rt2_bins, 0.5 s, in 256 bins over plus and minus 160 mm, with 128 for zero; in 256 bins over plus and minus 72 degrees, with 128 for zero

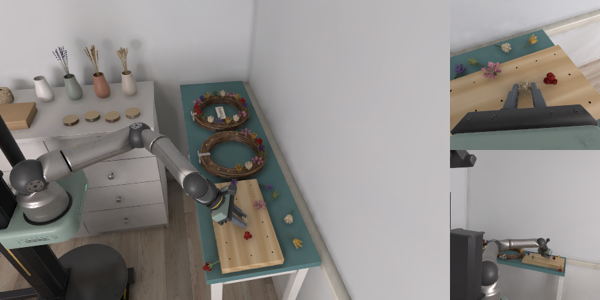R 727 -203 55, 68 -20 -71, -29 -96 0, 25. Base. Camera 541 -793 928, 14 73 -67, 98 -17 2

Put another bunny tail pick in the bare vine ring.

0 128 129 166 128 128 128 203 128 128 128
